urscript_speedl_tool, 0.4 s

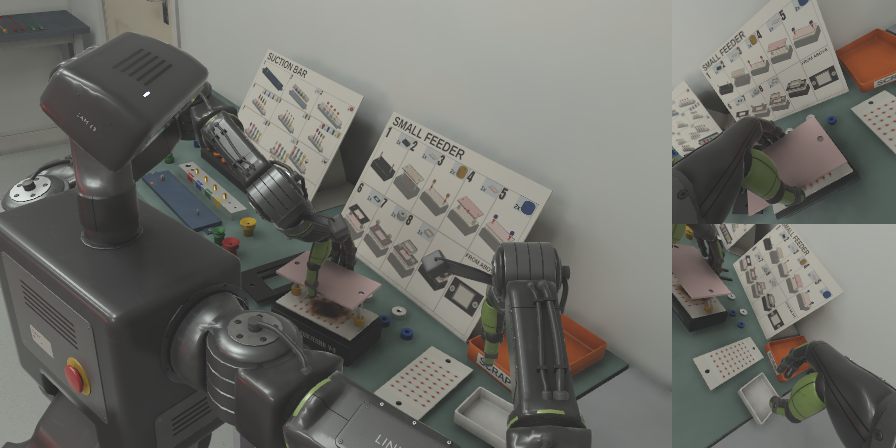R 243 598 717, 0 100 1, 29 -1 96, 35, tips 15 22 124, 24 71 125, 6 71 126, -10 40 66, -21 39 60. L 20 642 927, 6 100 -1, -61 3 -79, 79, tips 15 -1 125, 21 -95 125, 4 -95 125, -13 -96 122, -27 -91 108. Base. Camera 1563, 2 50 87, 100 -5 0

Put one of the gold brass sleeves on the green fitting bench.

speedl(in_tool([0.002, 0.002, -0.001, 0.00, 0.00, 0.00]), a=5) # right
rq_move(179) # right
set_thumb([0.002, 0.012, -0.001]) # right
set_index([0.000, -0.007, -0.001]) # right
set_middle([0.000, -0.009, -0.001]) # right
set_ring([0.000, 0.000, 0.000]) # right
set_little([0.000, 0.000, 0.000]) # right
speedl(in_tool([-0.006, -0.005, -0.024, -0.01, 0.00, 0.08]), a=5) # left
rq_move(84) # left
set_thumb([0.000, 0.000, 0.000]) # left
set_index([0.000, 0.000, 0.000]) # left
set_middle([0.000, 0.000, 0.000]) # left
set_ring([0.000, 0.000, 0.000]) # left
set_little([0.000, 0.000, 0.000]) # left
set_base([0.000, 0.000, 0.000])
